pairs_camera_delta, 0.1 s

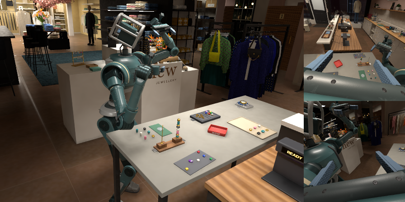R 9 -195 1292, 24 -27 93, 97 11 -22, 110. L 98 -451 1508, 37 60 -70, -93 22 -30, 110. Base. Camera 697, 3 -93 -37

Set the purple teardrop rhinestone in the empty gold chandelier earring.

R: position x=+11 y=+37 z=-23 rotation rx=-1.8 ry=+4.5 rz=+3.4 | L: position x=+0 y=+0 z=-1 | base forward=+0 left=+0 turn_left=+0.0
